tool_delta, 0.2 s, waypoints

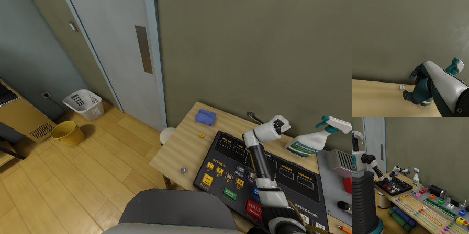R 521 530 401, 37 87 33, 77 -48 42, 23, tips 15 20 124, 15 73 125, 7 43 74, -10 40 66, -21 39 59. Base. Camera 649, 0 75 66, 100 1 0

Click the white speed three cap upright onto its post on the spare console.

R499499499500500500501t500500500i501500500m500500500r500500500l500500500 B511493512
